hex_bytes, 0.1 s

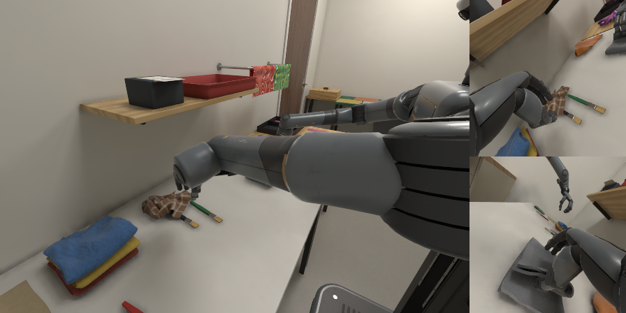R 187 484 900, -23 92 -33, -54 -40 -74, 64, tips 17 6 123, 27 87 124, 6 87 125, -16 87 121. L -118 357 507, -10 97 24, 38 26 -89, 24, tips 17 -26 124, 25 -67 124, 6 -67 125, -14 -67 121. Base. Camera 1317, 1 43 90, 100 -2 0

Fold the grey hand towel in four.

8067F97DF81D7FE803555800800800800800800800800800800800800800800800800800800BE4800800800800800800800800800800800800800800800
